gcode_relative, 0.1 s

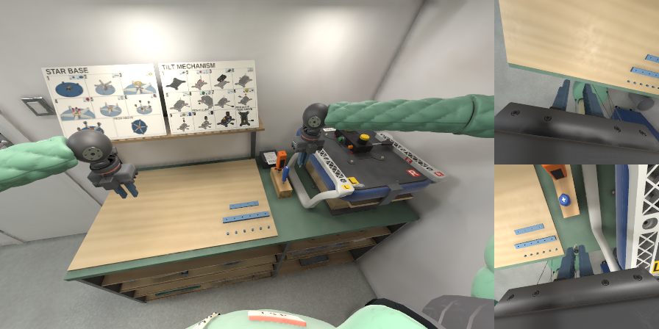R 639 -294 1059, 0 0 -100, 6 -100 0, 10. L 535 370 1060, 0 0 -100, 6 -100 0, 26. Base. Head -6 43. Camera 144 -8 1534, 72 -7 -69, -10 -100 0

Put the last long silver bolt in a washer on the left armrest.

T1 G91 G1 X5.3 Y-22.9 Z10.7 A0.0 B0.0 C0.0 S0.5
